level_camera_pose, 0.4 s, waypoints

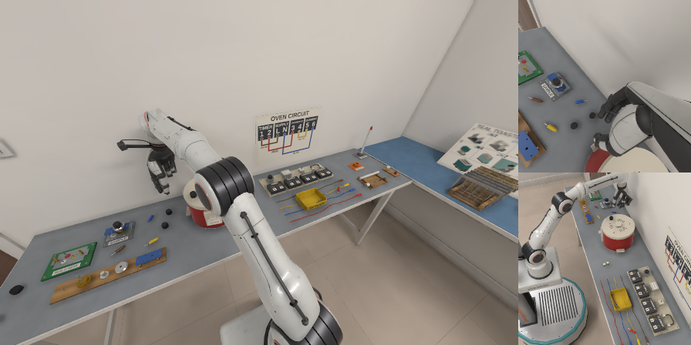R -407 512 546, 18 91 -37, -65 39 65, 35, tips 22 38 177, 34 94 178, 9 95 178, -14 57 93, -30 55 84. Camera 682, 0 61 79, 100 0 0
R398628387518591463435539565035t500500500i500500500m500500500r500500500l500500500

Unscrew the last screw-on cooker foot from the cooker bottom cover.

R404622385511590457474544586035i500502500l500500499
